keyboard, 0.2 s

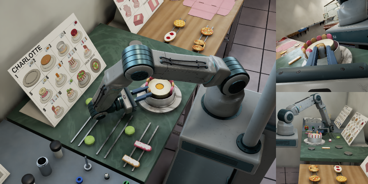R 33 983 899, 91 -1 42, 40 25 -88, 22. Base. Camera 1065, 0 74 67, 100 1 0

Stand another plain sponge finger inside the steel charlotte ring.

> f2 x1
